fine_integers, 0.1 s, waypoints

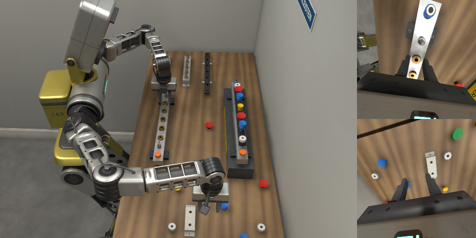R 469 -458 132, 0 1 -100, -99 11 0, 46. L 338 153 68, 0 0 -100, 99 -12 0, 32. Base. Camera 354 -1013 1113, 3 70 -71, 100 -5 -2
46869,-45800,13208,-20890,23433,74,4626,33763,15289,6782,-23503,-20843,26,3236,0,0,0

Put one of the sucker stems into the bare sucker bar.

46851,-45792,13224,-20889,23432,71,4626,33960,15644,8071,-23632,-20673,33,3224,-63,-5,1
